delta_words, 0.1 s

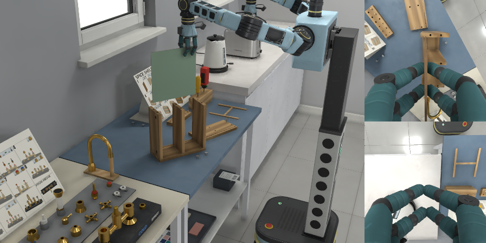R 396 599 2548, 0 100 0, -45 0 -89, 0, tips 19 -8 129, 19 4 127, -19 8 128, -19 -4 127. L 24 570 1921, 0 100 0, 46 0 -89, 0, tips 19 7 130, 19 -6 130, -19 -5 130, -19 7 130. Base. Camera 1869, 0 43 90, 100 0 0

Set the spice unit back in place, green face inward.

R right 0 open 5t500496501i500505502m500503501r500497502 L left 3 down 10 away 9 tipnear 1 tipleft 2t500475484i500532478m500534474r500459457 B500500500
